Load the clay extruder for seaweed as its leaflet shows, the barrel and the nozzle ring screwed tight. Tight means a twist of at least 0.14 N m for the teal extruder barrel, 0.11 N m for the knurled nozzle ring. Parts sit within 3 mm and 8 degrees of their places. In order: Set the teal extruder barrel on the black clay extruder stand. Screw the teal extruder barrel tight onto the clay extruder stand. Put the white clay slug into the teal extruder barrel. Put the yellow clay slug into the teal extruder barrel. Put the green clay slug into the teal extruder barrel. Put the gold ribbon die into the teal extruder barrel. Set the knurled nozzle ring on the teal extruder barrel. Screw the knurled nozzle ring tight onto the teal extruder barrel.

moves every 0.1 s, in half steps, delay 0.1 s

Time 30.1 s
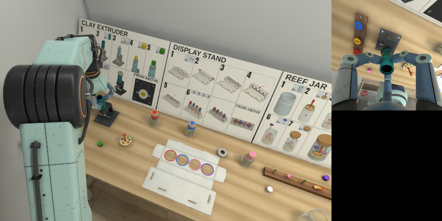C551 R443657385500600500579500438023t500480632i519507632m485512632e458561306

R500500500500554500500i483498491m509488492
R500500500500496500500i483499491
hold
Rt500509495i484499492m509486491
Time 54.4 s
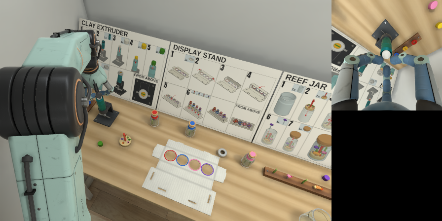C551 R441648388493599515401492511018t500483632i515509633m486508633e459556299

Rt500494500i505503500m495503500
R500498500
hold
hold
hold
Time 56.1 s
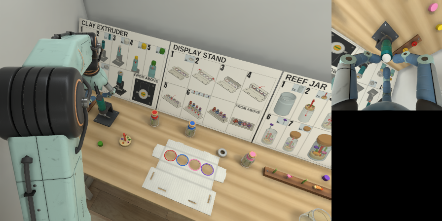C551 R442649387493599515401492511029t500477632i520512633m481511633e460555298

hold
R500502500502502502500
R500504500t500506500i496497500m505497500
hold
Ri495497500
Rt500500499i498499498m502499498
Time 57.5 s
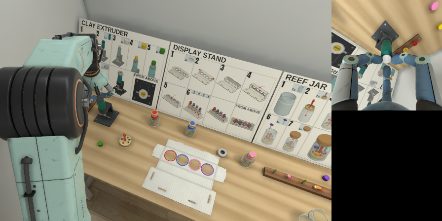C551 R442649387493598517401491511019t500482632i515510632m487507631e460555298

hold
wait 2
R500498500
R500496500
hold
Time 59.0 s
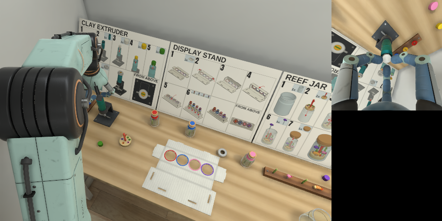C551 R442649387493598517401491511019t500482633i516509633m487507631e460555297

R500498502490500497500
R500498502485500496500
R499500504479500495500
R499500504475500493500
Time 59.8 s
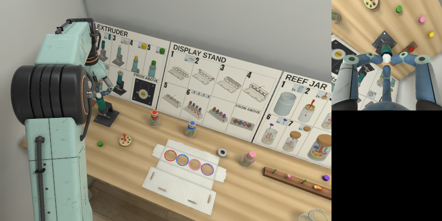C551 R442648387502599485401504512018t500482633i516509633m488507631e455569315

R498504502475500493500t500505497i495495496m502499499
R500504502479500493500i494495496m502499499
R500504502485500496500i494494496m502499499
R500504500490500497500i496494496m501500499
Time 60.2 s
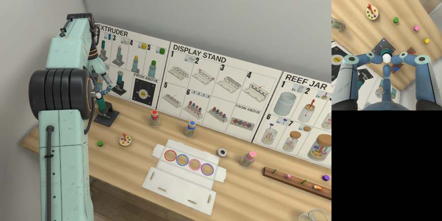C551 R442649387507595468401511511016t500482633i515510633m490506630e452580323

Rt500503497i498494497m499500500
Rt500502499i500496499m497502502
hold
hold
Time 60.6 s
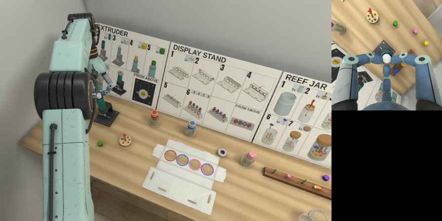C551 R442649387507593465401512511017t500482633i516509633m489506630e452581324

Rt500503498i498497498
R500500498
hold
hold
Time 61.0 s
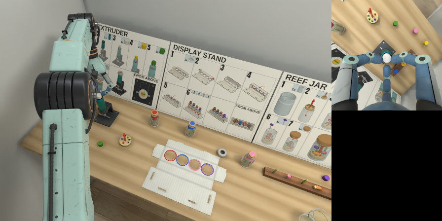C551 R442649387507593465401512511018t500482632i517509633m488507631e452581324

R500502500
R500504500i497497498
R500504500
R500504500
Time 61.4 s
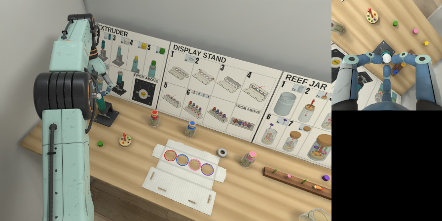C551 R442650387507593465401512511018t500482632i516509633m488507631e452581324

hold
R500502500
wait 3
Rt500501499i499498499
Rt500500501i499500500
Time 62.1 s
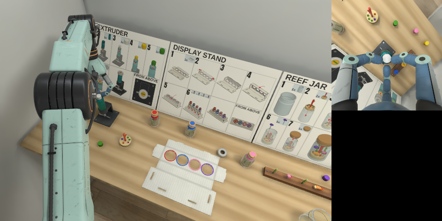C551 R442650387507593465401512511018t500482632i516509633m488507631e452581324

Rt500498500i502501500m498501500
Rt500496500i504502500m496502500
Rt500496499i504502500m496502500
Rt500497500i502501500m495503501
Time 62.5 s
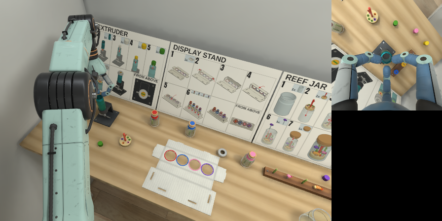C551 R442650387507593465401512511025t500478632i519511633m485509631e452581324

Rt500499500m496502501
hold
Rm498501501
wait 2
R496478497
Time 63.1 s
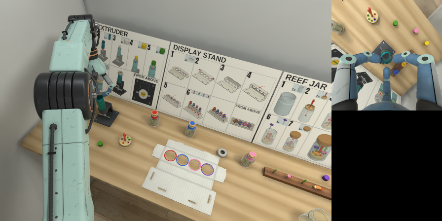C551 R442650387507593465401512511030t500477632i520511633m480511632e452581324

R489458491502500502500
R466454474510500503500
R442464455514500502500
R421492440517500504500
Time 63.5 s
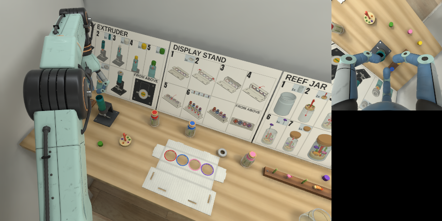C551 R435642382506596471401510512030t500477632i520511633m480511632e451571316

R413524435519500504500
R412546433519500504500
R415556435519500506500
R419568438521500507500
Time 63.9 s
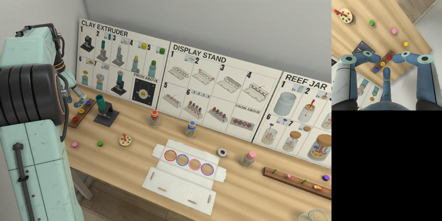C551 R418649370504599483401506512030t500477632i520511633m480511632e448561305

R428576445521500505500
R442578455519500506500
R460574469513500504500
R479556483506500503500
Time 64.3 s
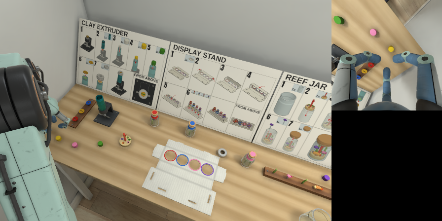C551 R403665359501600498401501513030t500477632i520511633m480511632e444557299

R493538495
R500518500
hold
hold
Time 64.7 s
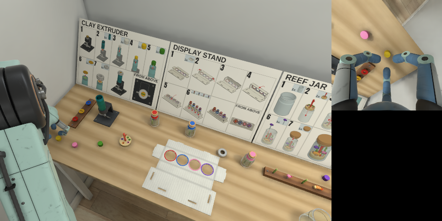C551 R402672358500600500401500513030t500477632i520511633m480511632e442559301

R500516500t500501500i499500500
R498534498t500503499i496498498m503498498
R498540498t500501500i499500500m501500500
R500536500t500502499i497498498m503498499
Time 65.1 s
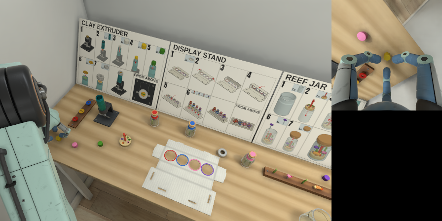C551 R401678358500600500401500513026t500479632i518510632m482511632e440561303

R500526500t500504501i497498501m503498501
R500516500m503498501
Rt500504501i497498501m503498501
Rt500504500i496497500m504498500
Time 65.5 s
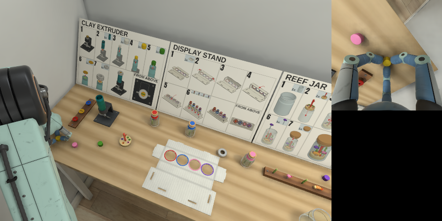C551 R401682358500600500401500513019t500483633i515509633m485509633e439563305

Rt500504500i495497500m505497500
Rt500504500i498499500m505497500
Rt500501499i497499498m502499498
Rt500503497i495497496m505497496
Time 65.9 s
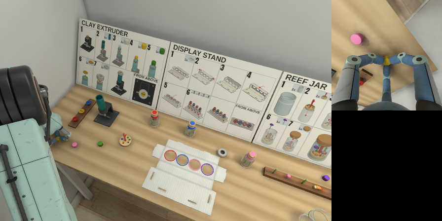C551 R401682358500600500401500513014t500485634i513507634m487507634e439563305

R502498500i495497496
R506478503t500502498m504498497
R513450510m505498497
R531422524t500503498i494497496m506497496
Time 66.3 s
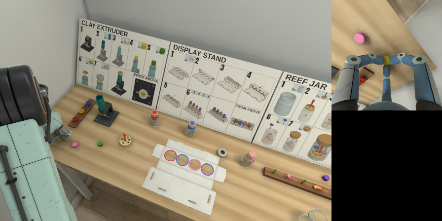C551 R402678358500600500401500513013t500485632i513507633m487507633e440562304

R549406534
R562398542t500504497i493497495m507496495
R567398545
R569402549
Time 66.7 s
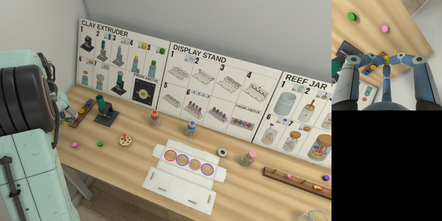C551 R416655367499600500401500513013t500485632i513507632m487507633e450555297

R576410552
R582432557
R587454561
R580492556
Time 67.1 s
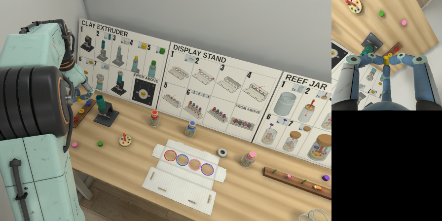C551 R434639379499600500401499513013t500485632i513507632m487507633e456555298

R564526544
R538538527
R513534510
R500520500
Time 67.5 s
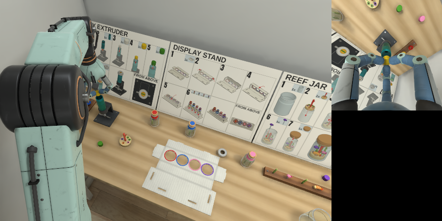C551 R443645386500600499401500513013t500485632i513507632m487507633e458559304

hold
R500502500
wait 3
R502504498
R502506498
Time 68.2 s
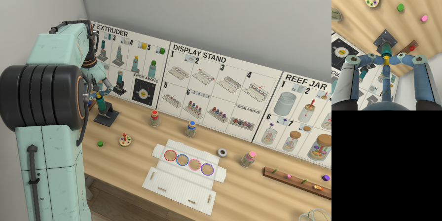C551 R443646385500600500401500513013t500485632i513507632m487507633e458559304

R502506498
R500504500
hold
hold
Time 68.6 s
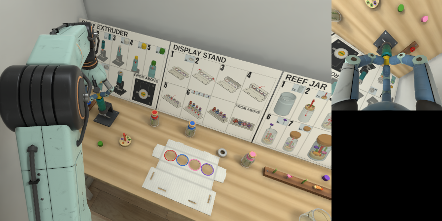C551 R443647385500600500401500513013t500485632i513507632m487507633e458559304

hold
R500504500
R500508500
R500508500
R500508500t500503498i495497497m506497496
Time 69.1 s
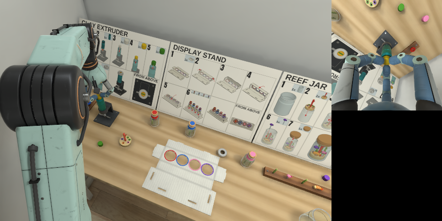C551 R443649385500600500401500513013t500485632i513507632m487507633e458560304

R500508500t500501499i498499499m502499499
Rt500499500i501501500m499501500
R500502500t500497500i503502500m497502500
Rt500494500i505503500m495503500
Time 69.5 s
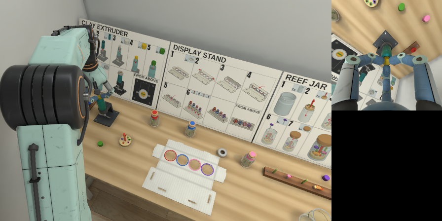C551 R443650385500600500401500513014t500485632i513507632m487507633e458560305

Rt500493500i506504500m494504500
Ri505503500
hold
hold
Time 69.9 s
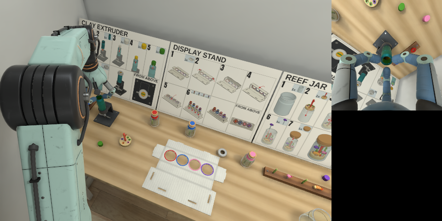C551 R443650385500600500401500513029t500477632i519511632m481511633e458560305

R501478494
R500460484500502500500m499500500
R500464458
R503482433500504500500
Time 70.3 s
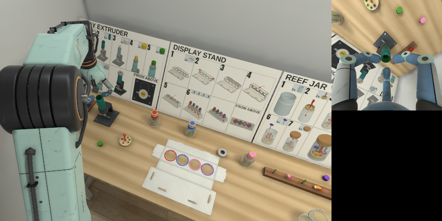C551 R443644381500600500401500514030t500477632i520511632m480511633e458556299

R505512415500506500500
R504546409500506500500
R504574413500506500500
R504588425500508500500
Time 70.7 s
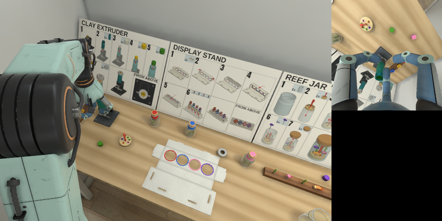C551 R444653362500600501402500518030t500477632i520511632m480511633e461549287

R503592445
R501584464498504500500
R502562482
R501538494
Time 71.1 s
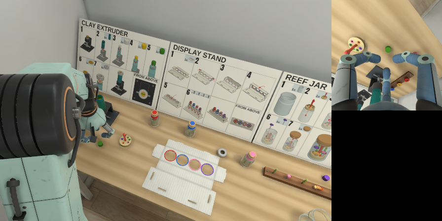C551 R444670353500600500402500521030t500477632i520511632m480511633e460550290

R500518498
hold
R500500500
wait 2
R496516499m501500500
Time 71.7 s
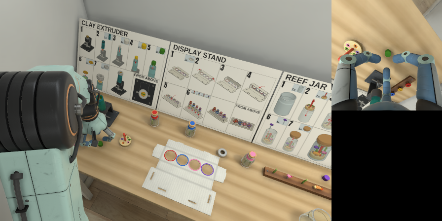C551 R444673353500600500402500521030t500477632i520511632m480511633e460551291

R494532497t500503499i497498498m504498498
R496538499t500500501i499500500m501500500
R498536500t500502500i497499499m502499499
R500526500t500504501i497499501m503498501
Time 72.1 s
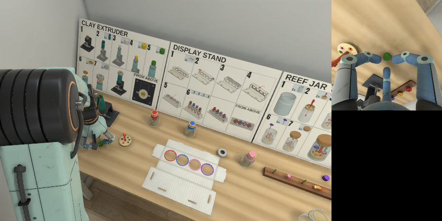C551 R443679353500600500402500521027t500478632i518511632m482511632e459554296

R500516500i497498501
R500508500t500504500i497498501m504498501
Rt500504500i496497500m504498500
Rt500504500i496497500m505497500
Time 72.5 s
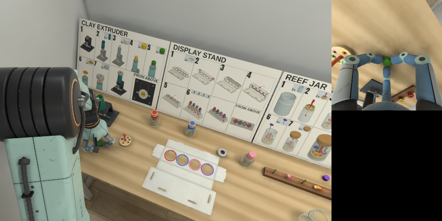C551 R443682353500600500402500521018t500483633i515509633m485509633e459555298

Rt500504500i496497500m505497500
Rt500500498i498499498m502499498
Rt500502497i495498496m505497496
R500498500
